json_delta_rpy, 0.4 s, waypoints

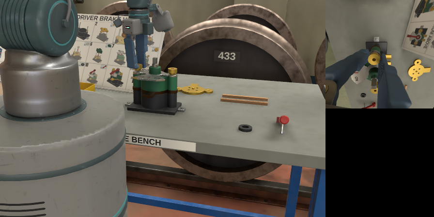R 488 -155 991, 1 -1 -100, 87 -50 1, 28. Camera -670 -273 1251, 94 3 -33, 4 -100 1

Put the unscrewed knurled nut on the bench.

{"arm": {"position": {"x": -0.1, "y": 12.5, "z": -0.1}, "rotation": {"roll": 0.3, "pitch": 0.1, "yaw": 55.9}, "grip": 0.18}}
